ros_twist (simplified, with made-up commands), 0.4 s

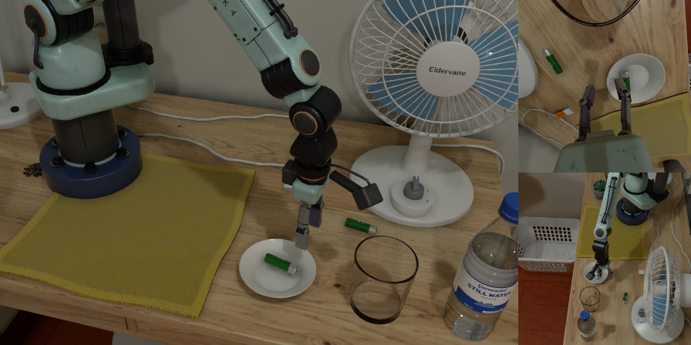R 369 203 68, -4 8 -100, 52 -85 -9, 34. Camera 776 -133 582, -67 41 -62, 51 86 2

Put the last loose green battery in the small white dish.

twist: {linear: {x: -0.008, y: 0.172, z: -0.027}, angular: {x: 0.01, y: 0.02, z: 0.09}}
gripper: {position: 0.034}
